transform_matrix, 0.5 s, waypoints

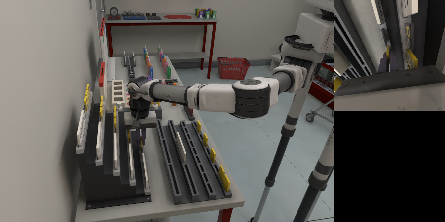R 783 109 58, 0 0 -100, 98 22 0, 5. Base. Camera 661 870 656, 3 -86 -52, -100 -5 3
matrix: -0.221 0.975 0.004 0.783 0.975 0.221 -0.002 0.109 -0.003 0.003 -1.000 0.058; gripper: 0.005
base: 0.000 0.000 0.000

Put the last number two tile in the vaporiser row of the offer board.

matrix: -0.221 0.975 0.004 0.783 0.975 0.221 -0.003 0.109 -0.004 0.003 -1.000 0.050; gripper: 0.024
